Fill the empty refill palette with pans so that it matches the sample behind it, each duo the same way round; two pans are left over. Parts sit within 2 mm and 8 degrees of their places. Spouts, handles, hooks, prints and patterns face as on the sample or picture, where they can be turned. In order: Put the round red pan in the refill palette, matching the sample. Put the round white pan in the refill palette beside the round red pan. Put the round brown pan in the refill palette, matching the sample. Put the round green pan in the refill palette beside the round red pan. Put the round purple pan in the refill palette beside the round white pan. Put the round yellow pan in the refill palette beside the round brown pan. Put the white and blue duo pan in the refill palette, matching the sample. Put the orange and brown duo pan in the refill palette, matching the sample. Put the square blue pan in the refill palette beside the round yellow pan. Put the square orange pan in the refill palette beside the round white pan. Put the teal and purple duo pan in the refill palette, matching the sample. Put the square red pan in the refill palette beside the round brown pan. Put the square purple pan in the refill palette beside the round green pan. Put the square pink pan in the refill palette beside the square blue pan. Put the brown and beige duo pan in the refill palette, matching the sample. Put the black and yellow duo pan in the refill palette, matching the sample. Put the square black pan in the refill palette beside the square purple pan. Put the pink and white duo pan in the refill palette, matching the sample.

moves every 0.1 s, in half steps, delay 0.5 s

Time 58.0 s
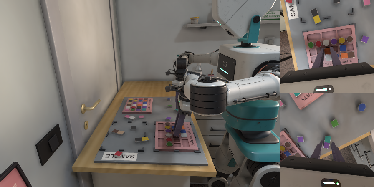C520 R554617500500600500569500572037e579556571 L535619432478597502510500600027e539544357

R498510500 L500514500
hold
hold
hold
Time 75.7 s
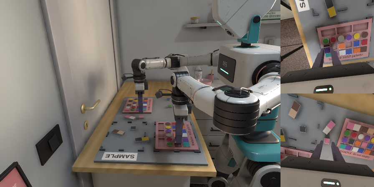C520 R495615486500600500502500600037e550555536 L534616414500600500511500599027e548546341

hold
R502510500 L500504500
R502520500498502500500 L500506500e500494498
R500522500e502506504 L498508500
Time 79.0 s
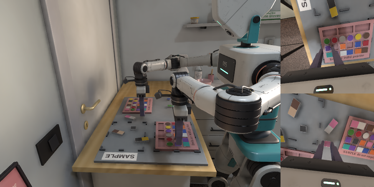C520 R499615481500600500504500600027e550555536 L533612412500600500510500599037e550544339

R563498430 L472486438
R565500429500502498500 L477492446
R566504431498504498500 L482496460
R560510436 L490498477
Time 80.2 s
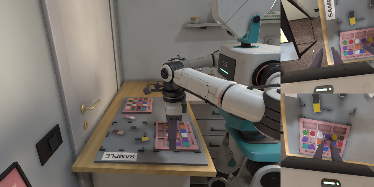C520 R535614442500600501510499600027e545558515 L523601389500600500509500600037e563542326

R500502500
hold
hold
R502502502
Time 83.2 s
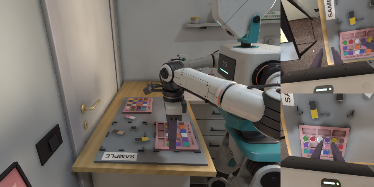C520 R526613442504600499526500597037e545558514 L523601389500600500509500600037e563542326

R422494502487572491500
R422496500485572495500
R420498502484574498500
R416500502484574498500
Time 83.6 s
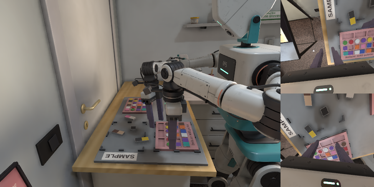C520 R510610443512599489569500572073e545556511 L523601389500600500509500600037e563542326

R414500502484572500500e502500504
R416502502484570504500e501500510
R414504506486562505500
R418508508488550505500
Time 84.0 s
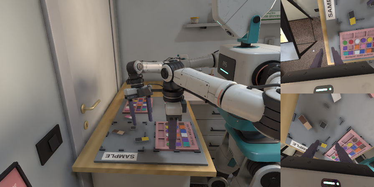C520 R495609443509596475595499531073e545556509 L523601389500600500509500600037e563542326

R438514504490536505500
R460520502494522505500
R480522500498510504500
R494520499
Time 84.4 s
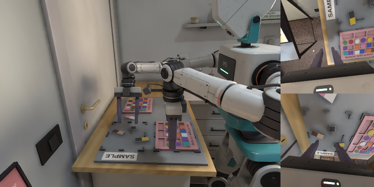C520 R476609444492592463597499477073e545556509 L523601389500600500509500600037e563542326

R498516500
R498510500
hold
hold
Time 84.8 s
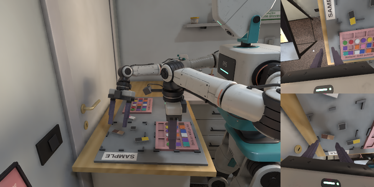C520 R464613445481590461589499454073e545556505 L523601389500600500509500600037e563542326

hold
R502510498
R504522496
R504526498
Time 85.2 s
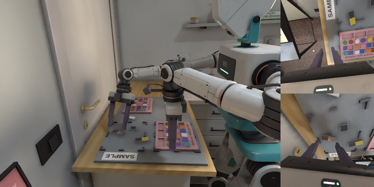C520 R464616445480590461589500454073e545558504 L523601389500600500509500600037e563542326

R502522500
R498516500
R498510500
hold
hold
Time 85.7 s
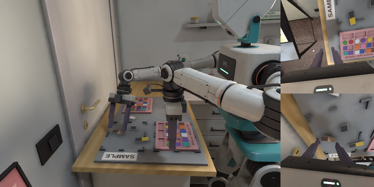C520 R464618445480590461589500454073e545559504 L523601389500600500509500600037e563542326

hold
R500500500500500500485
hold
hold
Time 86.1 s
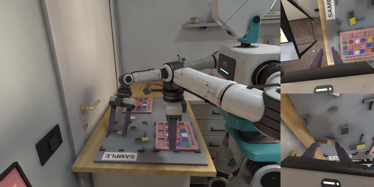C520 R464622445480590461589500454073e546561503 L523601389500600500509500600037e563542326

hold
hold
hold
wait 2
R502486498
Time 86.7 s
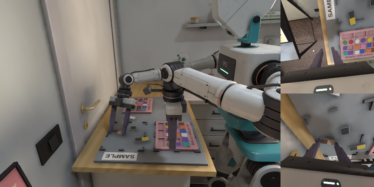C520 R464622445480590461589500454063e546561503 L523601389500600500509500600037e563542326

R508472497
R522464496500492500500
R538464494500480500500
R549470491500464500500
R557478488500448498500
R563484488500438498500e496486496
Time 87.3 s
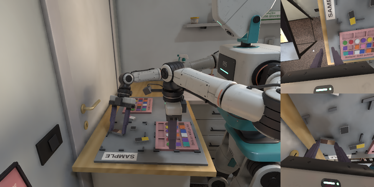C520 R465619444480590461589500454063e545560505 L523601389500600500509500600037e563542326

R565488488500432498500
R565492492500428498500
R565494492500426498500
R565494492500428500500
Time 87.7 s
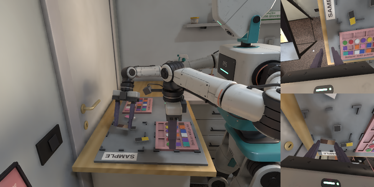C520 R475613443490590457598501479063e545560510 L523601389500600500509500600037e563542326

R564496494502428500500
R564498496502428500500
R564500496500428500500
R562502498500428500500
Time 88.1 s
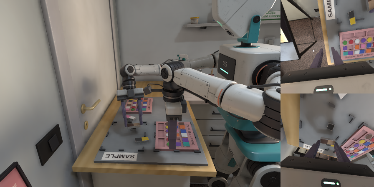C520 R489611440514590458595500532063e545557505 L523601389500600500509500600037e563542326

R560504498502428500500
R558508496502436500500
R556512497500448500500e500510498
R544520498500464500500e499510510
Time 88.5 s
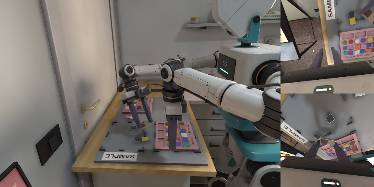C520 R504610439534590472564500577063e545555496 L523601389500600500509500600037e563542326

R528526499500478498500e501508506
R516524498e500508502 Le500494500
R504520500500498500500
R500514500
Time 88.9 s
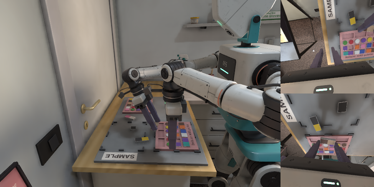C520 R517612438542590491520500598063e547556491 L523602389500600500509500600037e563542326

R500510500 L500502500
R498504500
hold
R500500500
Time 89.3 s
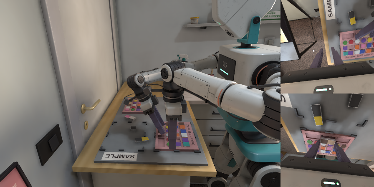C520 R521617438544590496510500599063e547557492 L522601389500600500509500600037e563541326

hold
hold
R502502502
R504506502500498500500
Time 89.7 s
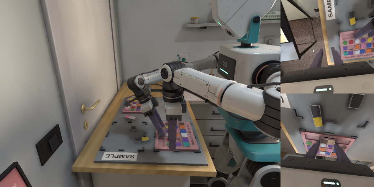C520 R521618438543590496510500599063e547558492 L522601389500600500509500600037e563541326

R502508502
R502510500
R500510500
R500510500
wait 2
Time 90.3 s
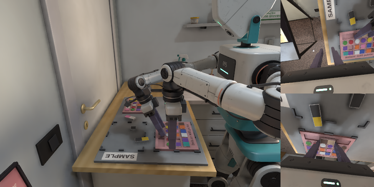C520 R521619438543590496510500600063e547558492 L522601389500600500509500600037e563541326

R500504500500500500510
hold
hold
hold
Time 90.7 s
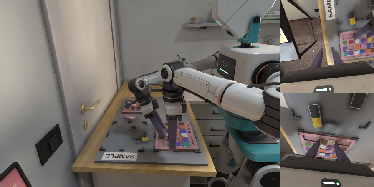C520 R521621438543590496509500600063e547559492 L522601389500600500509500600037e563541326

hold
hold
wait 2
R502488498 L493508511500508500500
R502472502 L484514522500518500500
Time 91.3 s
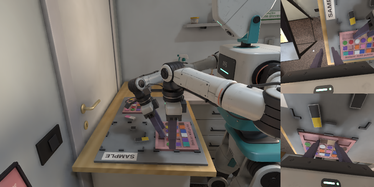C520 R521621439543590496509500600072e547560492 L523601389500600500509500600037e563541326

R502458522500500504500e492482543 L475514537500530500500
R506450544501500510500e488468582 L467510549500542500536
R509454569501500514500e488454606 L463510554500550500500
R514462585501500512500e499462615 L463510554500554502500
R517470595501500510500e511468617 L463510554500554502500
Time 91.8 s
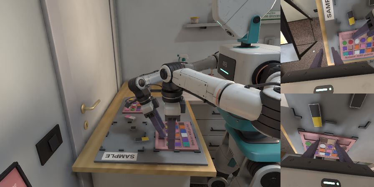C520 R521619438543590496509500600073e547559493 L521603390500600500514500599037e562541327

R520478599501500510500e519468611 L463508554500554502500
R518484601501500512500e529480608 L463508554502556500500
R518486599501500512500e536490601 L463510552502556500500
R518488599501500510500e541492592 L465512552500556502500
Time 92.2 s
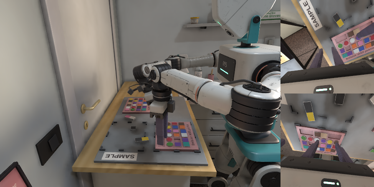C520 R523608452534594497510500600073e545551515 L513605402500600500550500587060e551542338

R516490601503500512500e549492590 L465512554500556502500
R518492601503500512500e557492587 L463514554500554502500
R518494599501500512500 L465518550500548502500
R518494599501500512500 L473524537500536502500
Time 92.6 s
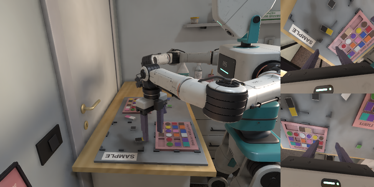C520 R527604471526597497510500600073e549546534 L506607413501600500578499562073e545542346

R518494599503500510500 L482526526502522500500
R515496593503500510500 L491524513502510500500
R514498583503500512500 L496520502500504502500
R510500565503500512500 L500514500
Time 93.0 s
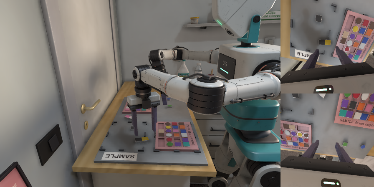C520 R531602496515599498510501600073e564545559 L497611426500600500598500521073e537544362

R506500546501500512500 L502508500
R502500524
L500502498
R500500500502500500500
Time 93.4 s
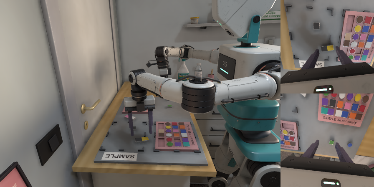C520 R534601515507600499510501599073e576545570 L494616429501600500599499511073e536546366

hold
L500502500
L500510498500498500500
L500518496
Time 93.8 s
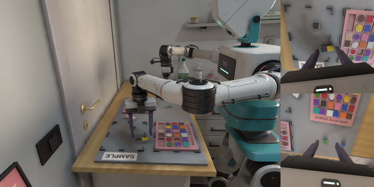C520 R536601523500600499510501600073e587545577 L495617429500600500599500510073e536547366

L500522496
L500522500
L500516500
L500508500
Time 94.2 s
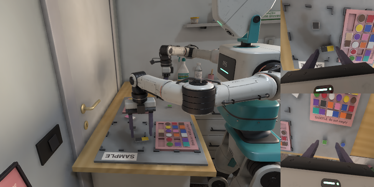C520 R536601523500600500510500600073e587545577 L495618429500600500599500511073e536548366

L500504500
hold
hold
hold
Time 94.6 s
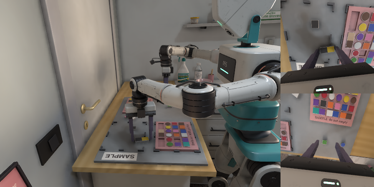C520 R536601523500600500510500600073e587545577 L495623428500600500599500511073e536550366

L500500500500500500485
hold
hold
hold
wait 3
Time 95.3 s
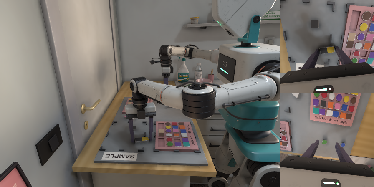C520 R536601523500600500510500600073e587545577 L495623428500600500599500511073e536550366

hold
L502484502
L505470506
L513464515500490500500
L524466524500478500500
L529472531500464500500
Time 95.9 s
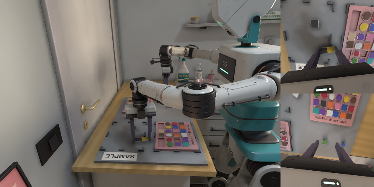C520 R536601523500600500510500600073e587545577 L495623428500600500599500511062e536550366

L534478537500452498500
L536484539500442498500
L538490541500434498500
L538494541500430500500
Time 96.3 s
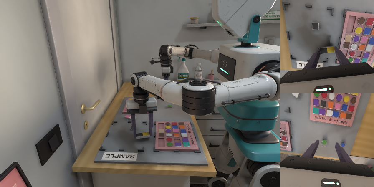C520 R536601523500600500510500600073e587545577 L497617431500600500599500517062e536548366

L538496539500430500500
L536498539500430500500
L538500541500432500500
L538504541500440500500
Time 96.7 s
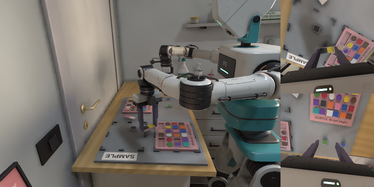C520 R536601523500600500510500600073e587545577 L505612440500600500581500559062e534545371

L536510539502448500500
L529518529502462498500e498504520
L520524520500478498500
L511522513500490500500
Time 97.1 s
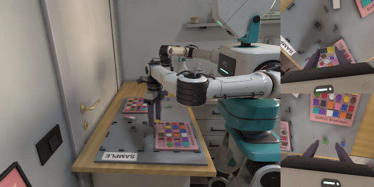C520 R536601523500600500510500600073e587545577 L513612448500600500546500589062e534545375

L504520504
L500516500
L498510500
hold
